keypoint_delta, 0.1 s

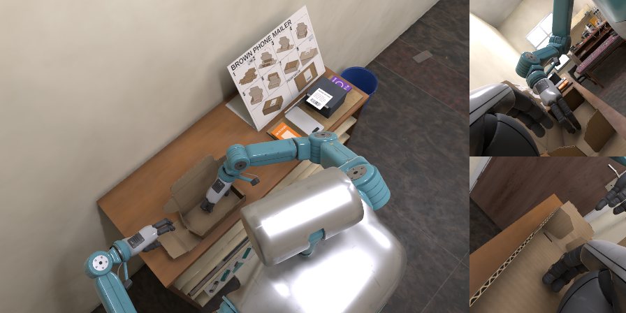R -133 1205 465, -8 100 6, -73 -2 -68, 66, tips 15 5 124, 21 86 126, 4 86 125. L -294 1115 316, 33 89 31, -65 46 -61, 55, tips 15 -13 125, 21 -84 126, 5 -83 126. Base. Camera 1223, -5 88 47, 100 6 0

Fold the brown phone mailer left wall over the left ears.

R502515502497500496503499502t501503501i500499500m500499501 L535497516485498485464534466t500490500i500511500m500512500 B500500500
